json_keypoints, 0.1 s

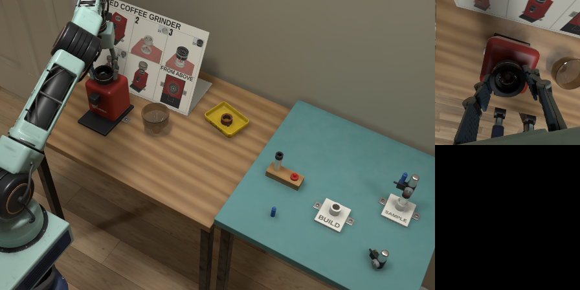R 636 213 963, 0 -1 -100, 51 -86 1, 58. Base. Camera -372 -720 2177, 58 29 -76, 49 -87 4
{"arm": {"points": [636.4, 214.2, 1083.2, 616.6, 247.2, 963.0, 656.4, 179.6, 963.5]}, "base": [0.0, 0.0, 0.000]}

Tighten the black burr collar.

{"arm": {"points": [636.3, 214.3, 1083.2, 619.0, 243.2, 963.0, 653.9, 183.8, 963.5]}, "base": [0.0, 0.1, 0.000]}
